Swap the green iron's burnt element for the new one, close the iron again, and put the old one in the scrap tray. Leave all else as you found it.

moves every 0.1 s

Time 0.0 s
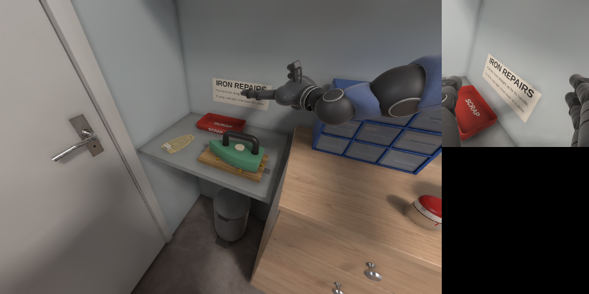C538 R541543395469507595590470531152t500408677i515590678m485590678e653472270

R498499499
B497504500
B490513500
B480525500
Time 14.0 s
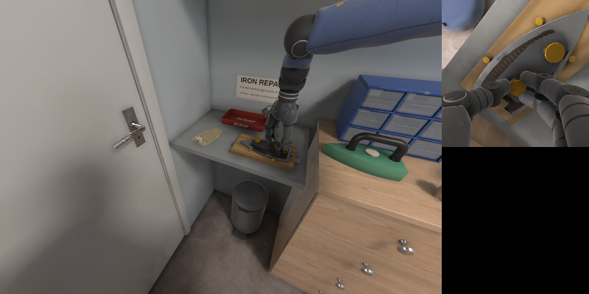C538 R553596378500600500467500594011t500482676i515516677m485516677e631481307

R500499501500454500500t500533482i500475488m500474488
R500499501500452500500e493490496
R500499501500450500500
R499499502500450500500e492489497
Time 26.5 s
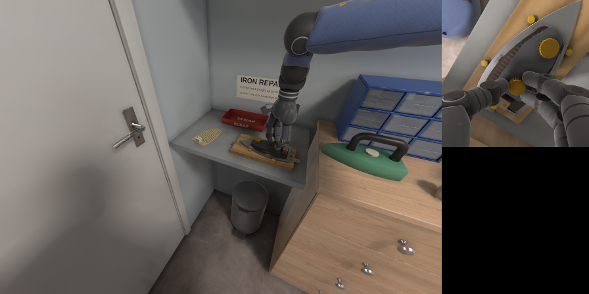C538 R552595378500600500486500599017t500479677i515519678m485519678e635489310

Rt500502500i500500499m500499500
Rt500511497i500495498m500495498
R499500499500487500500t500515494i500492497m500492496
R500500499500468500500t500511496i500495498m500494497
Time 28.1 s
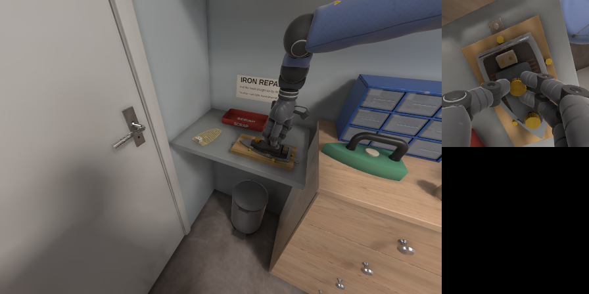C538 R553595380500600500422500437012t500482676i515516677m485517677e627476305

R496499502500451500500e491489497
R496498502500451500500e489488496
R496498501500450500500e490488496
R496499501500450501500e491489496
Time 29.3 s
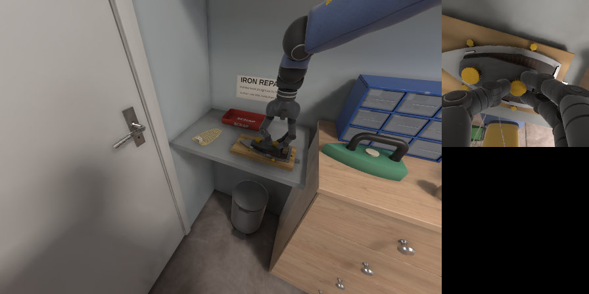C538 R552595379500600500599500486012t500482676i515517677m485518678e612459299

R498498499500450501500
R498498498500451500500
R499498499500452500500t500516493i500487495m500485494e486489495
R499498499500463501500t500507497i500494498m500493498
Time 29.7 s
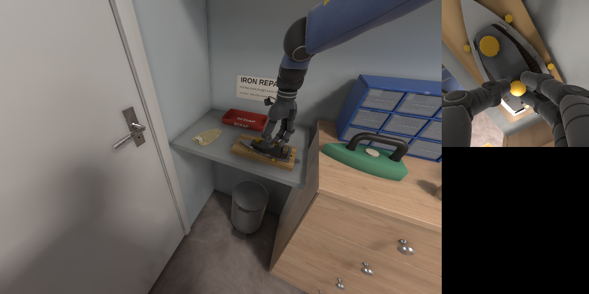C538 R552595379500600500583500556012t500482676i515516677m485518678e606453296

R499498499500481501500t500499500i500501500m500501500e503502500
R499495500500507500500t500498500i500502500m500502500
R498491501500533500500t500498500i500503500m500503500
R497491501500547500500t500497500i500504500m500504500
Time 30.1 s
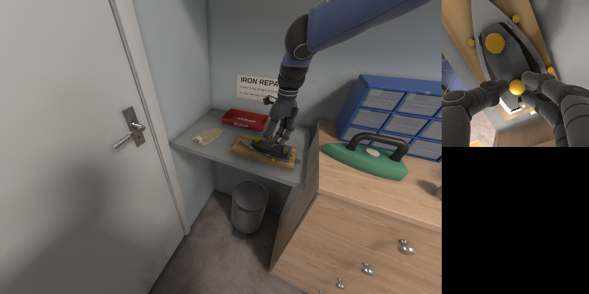C538 R552594379500600500581500558017t500480676i515518677m485520678e608454296

R498495500500550500500i500503500
R499499501500550499500t500497500i500503500
R499499501500549499500t500498500i500502501e511513508
R498499501500549500500t500498500i500502501
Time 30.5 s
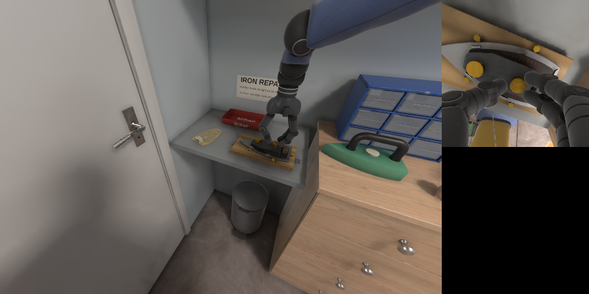C538 R551593379500600500599500488023t500477676i515522677m485523678e615460298

R499499500500549500500
R500499501500549499500i500501500e511514507
R500499501500550499500t500499500m500501500
R499499500500550499500e510513507
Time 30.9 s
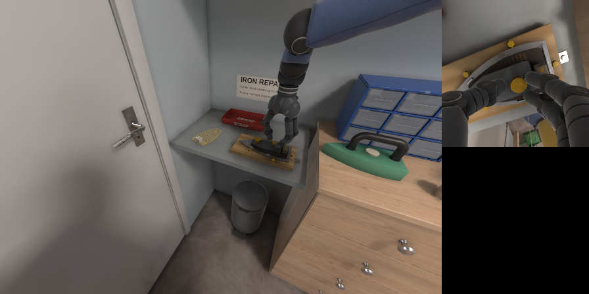C538 R552592380500600500557500418026t500475676i515524678m485524678e620466301

R500499499500549500500
R500499500500549500500e511514506
R500499500500549499500
R500499499500550499500
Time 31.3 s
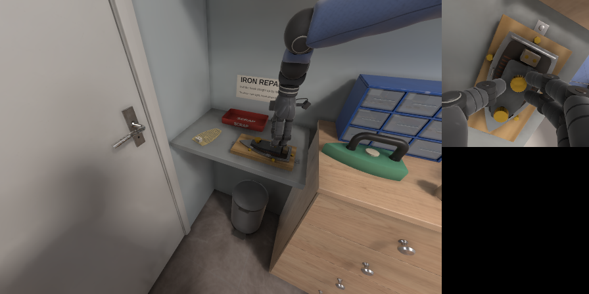C538 R552593380500600500486500401027t500475676i515524678m485524678e624471303

R500499499500550500500e510513505
R500499498500549500500
R500498498500549499500
R499499498500549499500e508513505
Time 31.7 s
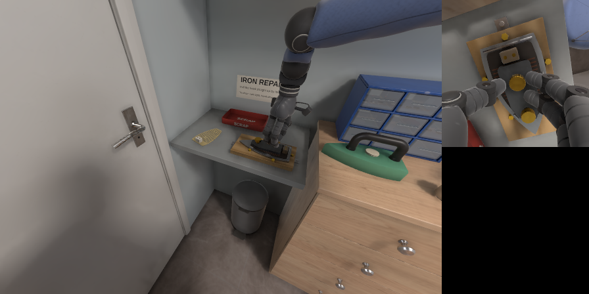C538 R553593380500600500422500437027t500475676i515524678m485524678e629477305

R499499499500548500500
R500499498500547500500e507512504
R499499498500547500500
R499499498500547500500e506511505
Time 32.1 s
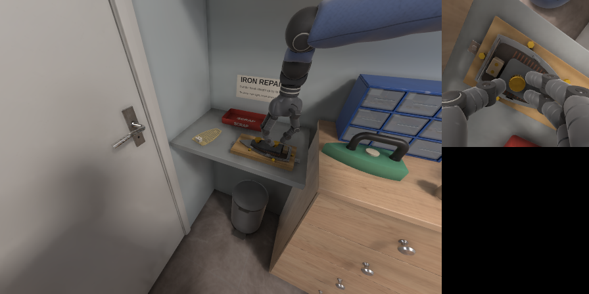C538 R553592379500600500400500504027t500475676i515524678m485524678e632482307

R498499498500548500500
R498499498500548499500
R498502498500547499500e504513506
R498503499500547500500t500503500i500497500m500496500
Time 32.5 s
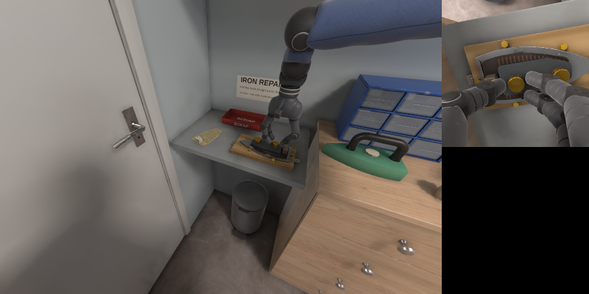C538 R553593379500600500428500569027t500475676i515524678m485524678e634486309

R498504498500547500500t500509500i500496500m500495500e506513505
R498504498500547500500t500506500i500496500m500495500e504511505
R497502499500535500500t500504500i500495500m500495500
R497501500500516500500t500498500i500495500m500495500
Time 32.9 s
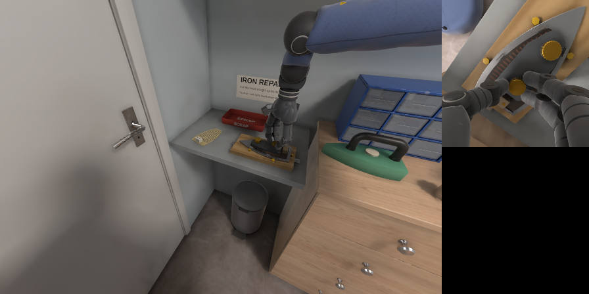C538 R553595378500600500479500598018t500480677i515520678m485520678e635491311

R498499500m500499500
Rt500506498i500498499m500497499
R499499499t500514495i500494497m500492497
R499499499500487500500t500518493i500491496m500489495
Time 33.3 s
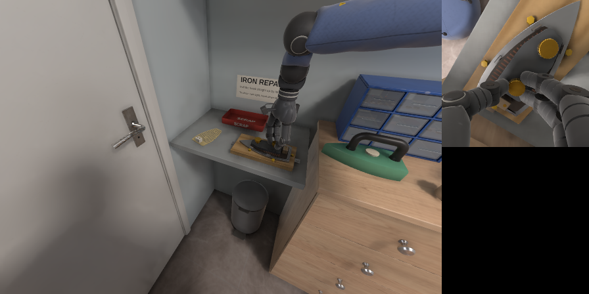C538 R552595378500600500487500599015t500480676i515516677m485518678e635491311

R500499500500468500500t500516494
R500498501500457500500t500517493i500490496m500487495e497492497
R500498501500454500500t500519492i500489496m500486495
R500498501500453500500t500521491i500488495m500485494e497491496
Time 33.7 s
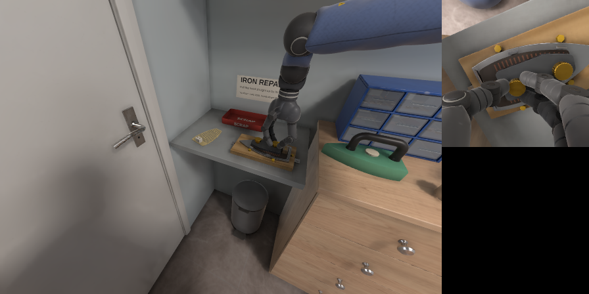C538 R553595378500600499429500571013t500481676i515515677m485517678e634488310

R500498502500452500500
R500498502500452500500e496491496
R499498502500452500500
R499498503501451500500e495490496
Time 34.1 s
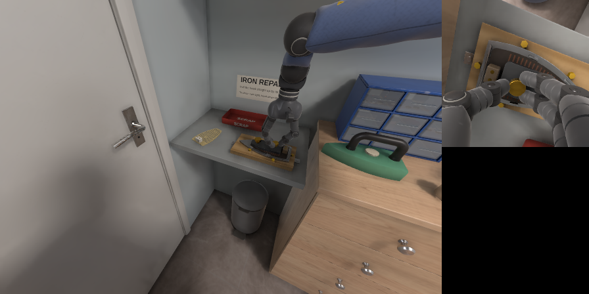C538 R553595379500600499401500515012t500481676i515516677m485517677e632484308

R498498503501451500500
R498498503500451500500e493490497
R497498503500450500500
R497498503500450500500e493489497
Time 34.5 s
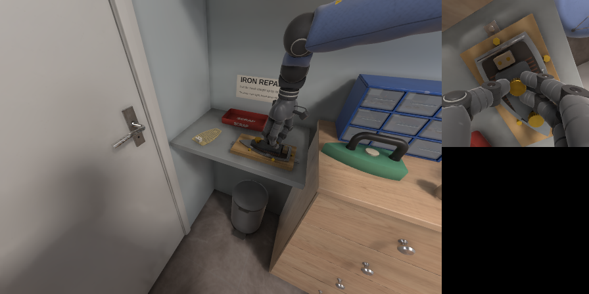C538 R553595380500600500423500437012t500482676i515516677m485517678e629479307

R497498502500451500500
R496498502500451500500e492488496
R496498501501450501500e491488495
R496498501501450501500e491489496
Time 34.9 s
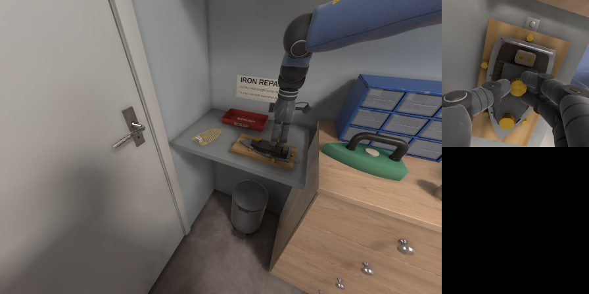C538 R553595380500600500485500401012t500482676i515517677m485518678e625473305

R496498501500451500500e491489497
R495498500500451500500e490489497
R495498499501451500500t500518492i500485495m500483494e491489496
R496498499501450501500e491489495
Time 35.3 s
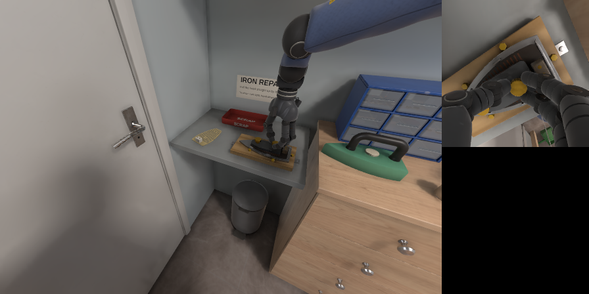C538 R552595380500600500556500417012t500483676i515517677m485518678e621468303

R496498499500450501500e490489495
R497498499500450500500e489489495
R497498498500450500500
R497498498500451501500e490488495
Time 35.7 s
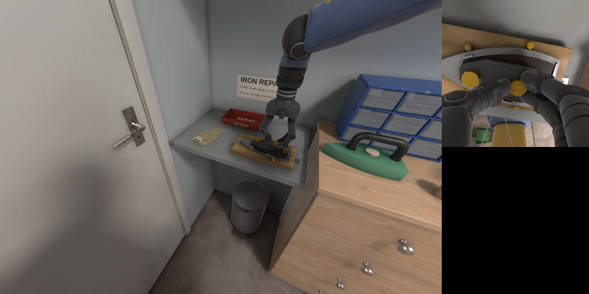C538 R552595379500600500595499468012t500483676i515517677m485518678e615462300

R498498498500450501500
R498498498500450501500
R499498498500451500500e488489494
R499498499500451500500t500516493i500487495m500484494
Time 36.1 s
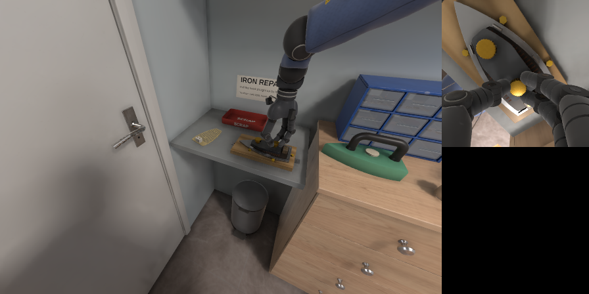C538 R552595379500600500591500541012t500482676i515516677m485518678e610457297

R499498499500463501500t500508497i500494498m500493498
R499498500500481501500t500500499i500501500m500501500e503502500
R499495500500508500500t500499500i500502500m500502500
R498491501500533500500t500498500i500503500m500503500
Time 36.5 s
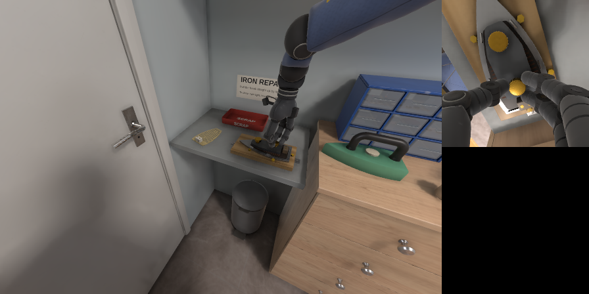C538 R552594379500600500581500559017t500480676i515518678m485520678e609455296

R497491501500547500500t500497500i500504500m500504500
R498495500500550500500t500495500i500505500m500504499
R499498500500550499500e513514508
R499499501500549499500m500501500
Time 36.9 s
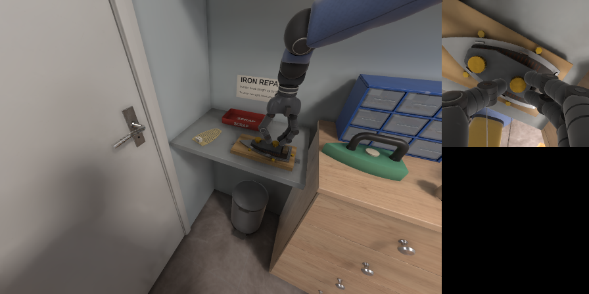C538 R552592379500600500600500497025t500476676i515522678m485524678e615461298

R498499501500549500500e512514508
R499499501500550500500t500499500
R500499500500550499500i500501500
R500499500500549499500e510514507
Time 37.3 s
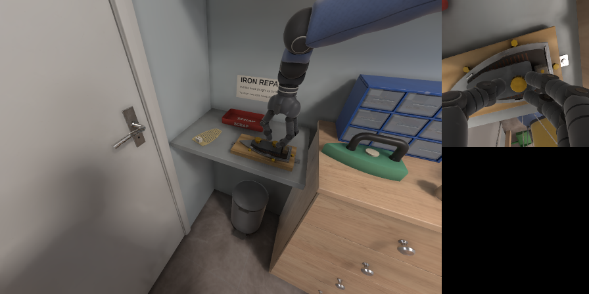C538 R552592380500600500571500430026t500475676i515523678m485524678e621467301

R500500500500549500500
R499499500500550500500e510514506
R500499500500549499500
R500498500500549499500
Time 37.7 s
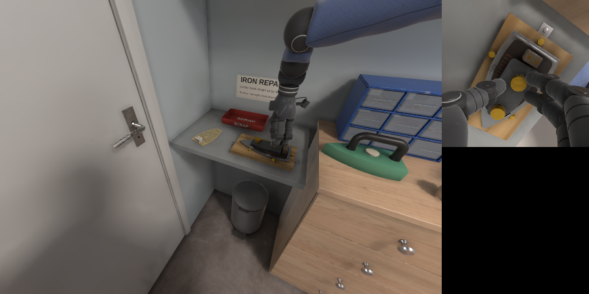C538 R552592380500600500495500400027t500475676i515524678m485524678e625472303

R500499499500550499500e510514506
R501500499500550500500
R500499499500549500500e508512505
R500499498500549499500
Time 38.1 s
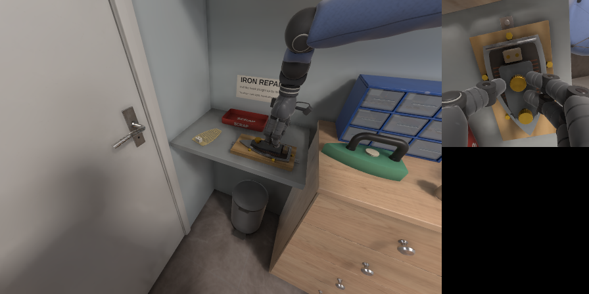C538 R553593380500600500428500430027t500474676i515524678m485524678e629478305

R499498498500548499500
R499499498500548500500e507513504
R500499498500548500500
R499498498500547500500
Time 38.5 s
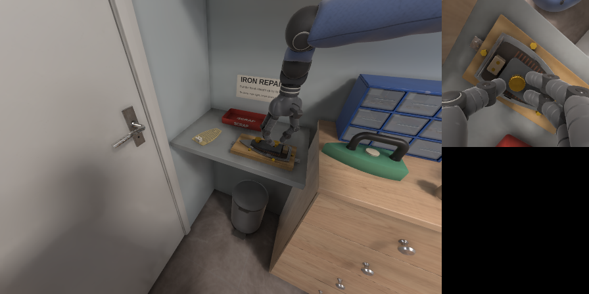C538 R553592379500600500400500496027t500474676i515524678m485524678e632482307

R498499498500547500500e505510505
R498500498500547499500
R498499498500547499500
R499501498500548500500e506513505
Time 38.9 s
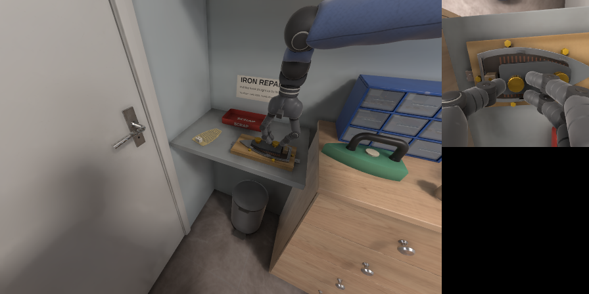C538 R553593379500600500422500562027t500474676i515524678m485524678e634487309

R499503499500548500500t500503500i500498500m500496500
R498504499500547500500t500505500i500491500m500495500e504513505
R497504499500547500500m500495500e504513505
R497502498500535500500t500505500i500496500m500495500e503510504
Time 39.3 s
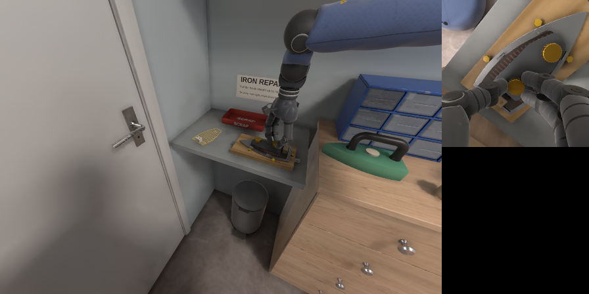C538 R552594379500600500473500596019t500478677i515518678m485520678e636491311

R498500499500515500500t500499500i500497500m500495500
Rt500508497i500495498m500494498
Rt500515494i500490496m500490495
hold
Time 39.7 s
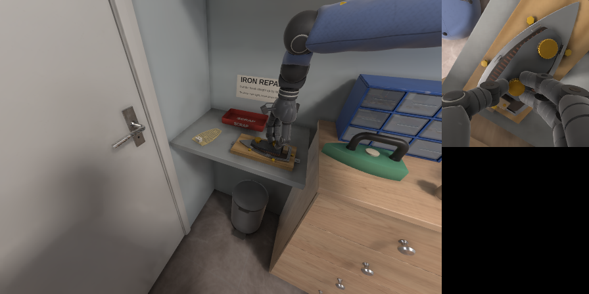C538 R552595378500600500486500599014t500480676i515515677m485517678e636492311

R499499499500489500500t500515494i500491497m500490496e495487495
R500499500500470500500i500491497e491478492
R500499500501458500500t500517493i500489496m500488496
R500499501501454500500t500519492i500487495m500486495e496490495
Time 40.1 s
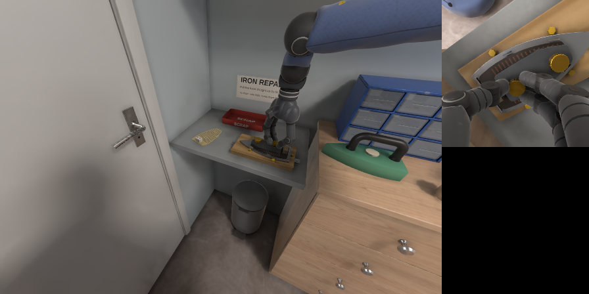C538 R553595378500600500444500583013t500480676i515515677m485517677e634486309

R500499501500453500500t500520492i500486495m500485495
R500499502500452500500e494490497
R500499502500451500500
R500499502500450500500t500520491
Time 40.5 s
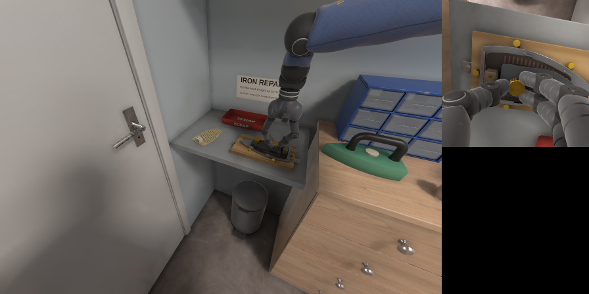C538 R553595379500600500403500524012t500481676i515515677m485516678e631481307

R499499503500450500500e493490497
R499499503501452500500
R498499503501455500500
R498499503500456500500
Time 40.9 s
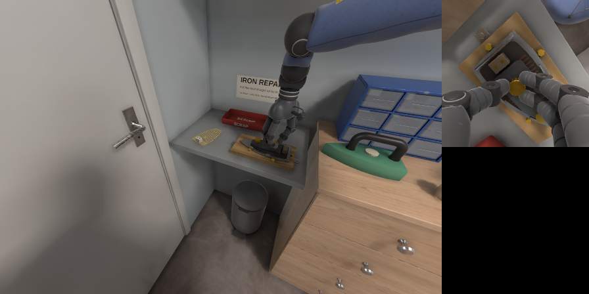C538 R553595379500600500410500456012t500481676i515515677m485517678e628477306

R497499503500454500500
R497499503501451500500
R497499503501450500500
R496499502501451500500e491490498
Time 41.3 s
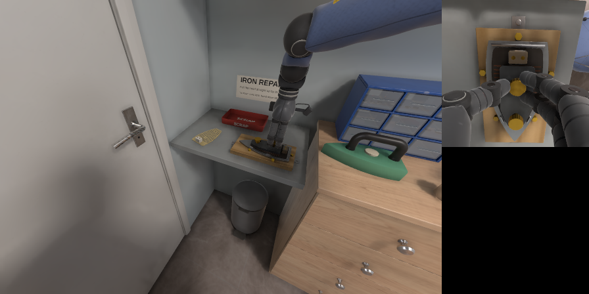C538 R553595380500600499462499407012t500482676i515515677m485517678e625473305

R496499502501451500500e490488496
R495499502501450500500e490489496
R495499501500450500500t500518492i500484493m500484493e490490497
R495499500500450501500e490489496
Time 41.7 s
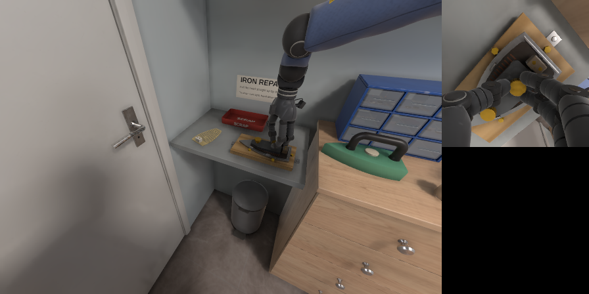C538 R552595380500600499526499403012t500482675i515516678m485518678e620468303

R495499500501451501500e491489495
R496499499501451501500e490489495
R496499499501450500500
R496499499500450500500
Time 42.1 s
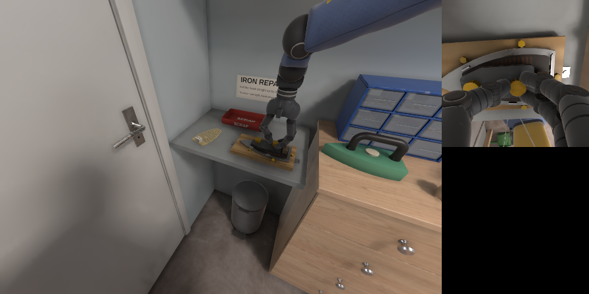C538 R552595380500600500584500446012t500482675i515516677m485518678e615462300

R497498499500451501500
R497498498500451501500e489488494
R498498498500450501500
R498497498500450501500
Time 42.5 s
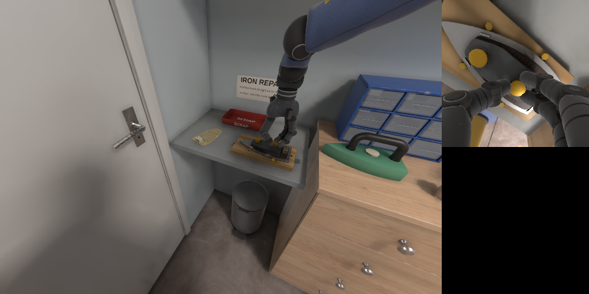C538 R552595379500600499596500527012t500482675i515516677m485518678e609456297

R499497498500451501500e486488493
R499496498501460500500
R498494499501480500500e500499498
R499495499500495500500e508506503
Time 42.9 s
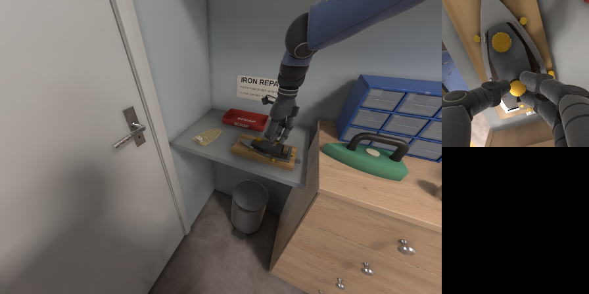C538 R552593379500600500574500567012t500482675i515516677m485518678e606452295

Rt500516494i500486495m500484494
Rt500511496i500489496m500488496
hold
Rt500512495
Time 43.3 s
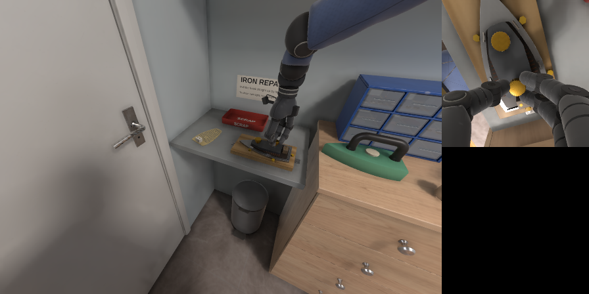C538 R552593379500600500575500567013t500481676i515515677m485517678e607453295

Ri500490496
R499498500
R499494503502503500500e511507502
R498490507505508500500e523514503
R500491516511518502500e537525505
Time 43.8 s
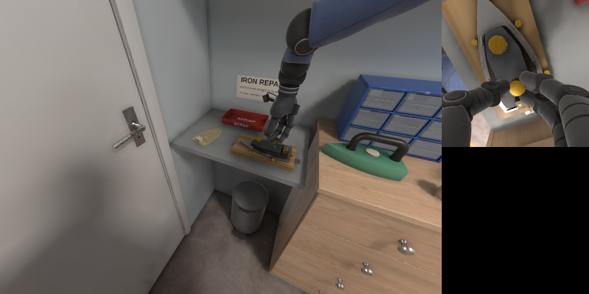C538 R552591380500600503578498562013t500481676i515515677m485517678e611455295

R500494526516527503500e535526505
R500499534513534505500t500515494i500488496m500487495e519523512
R498503539506538506500t500517493i500487495m500485494e503521523
R498511541495538505500t500519492i500485494m500483493e485524538
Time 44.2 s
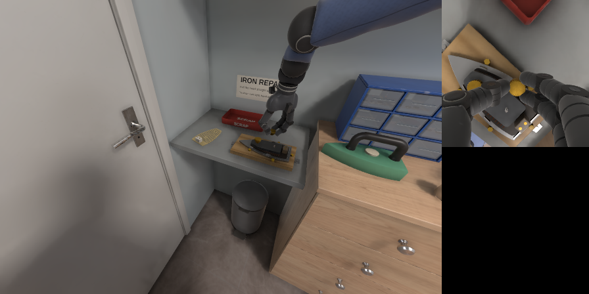C538 R552591395499598519598497518012t500481676i515515677m485517678e619465301

R499519540486536504500
R499525530486527502500
R499527518491517500500t500518492
R500522506496508500500
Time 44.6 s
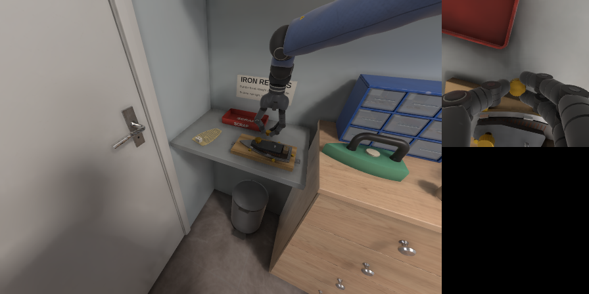C538 R552601407500600501597500477012t500481676i515515677m485517678e610477317

R499516501t500513495i500490496m500488496
R499508499t500505498i500496498m500495498
R498501499t500499500i500501500m500501500
Rt500498500i500502500m500502500
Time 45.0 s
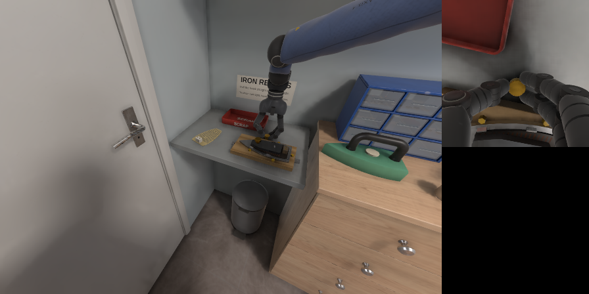C538 R552606408499600500597501475014t500480676i515516677m485518678e610480320

Rt500497500i500503500m500503500
Rt500496500i500504500m500504500
Rt500495500i500507500m500505500
Rt500497500
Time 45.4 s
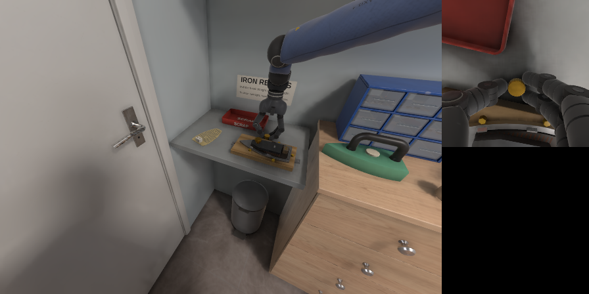C538 R552606408499600500597501475023t500476676i515520677m485522678e610480320

R499497499i500504501
R498486499500503500500
R498474498501508500500t500498500i500502500m500502500
R496469495503521500500i500502500e510497492
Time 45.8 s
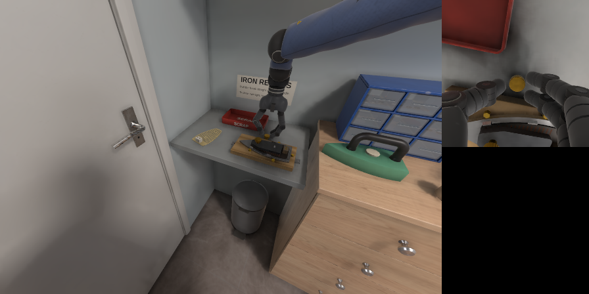C538 R552601408499600501595501470028t500474676i515524678m485525678e610478318

R494470491504536500500
R495477491505543502500
R494483491506544503500
R494487491506544504500
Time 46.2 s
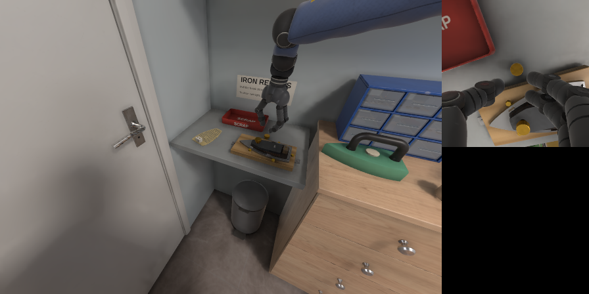C538 R550591405499600509562508422031t500473676i515526678m485526678e619479314

R492489491505543505500e517508495
R493491490505543506500e515508496
R493492490504544507500e514509497
R493493491504544508500e513510498
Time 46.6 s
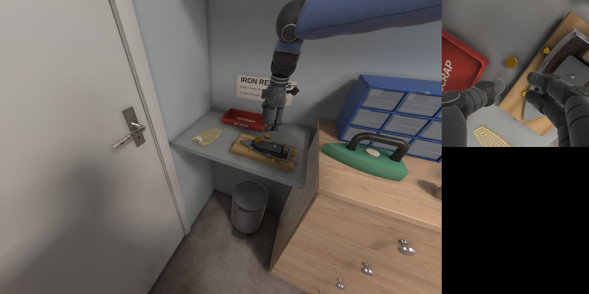C538 R547587401499598517500517401031t500473676i515526678m485526678e626482312

R493494491503544508500e511510500
R493494491502543509500e509510501
R493495491501543509500e508510502
R494496491500545509500e505511504
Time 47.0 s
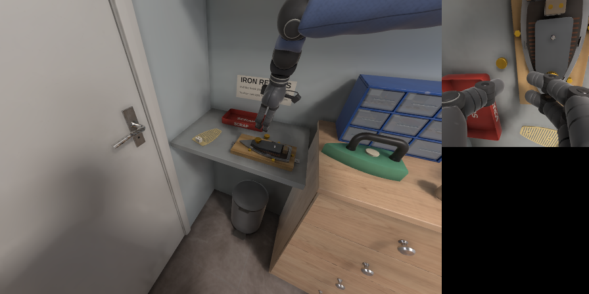C538 R545585398499598522438516423031t500473676i515526678m485526678e630485311

R493496491499545510500e504510504
R493497491498545510500e502510505
R493497491496546509500e500509507
R493498492495545508500e498509509
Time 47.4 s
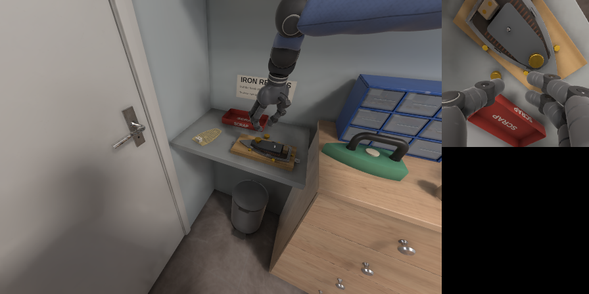C538 R543584394499598520404504472031t500473676i515526678m485526678e630488313

R493499492495544507500e495503506
R493499492495544507500e492495502
R493498492494544506500e488488500
R493498492494543504500e489494504
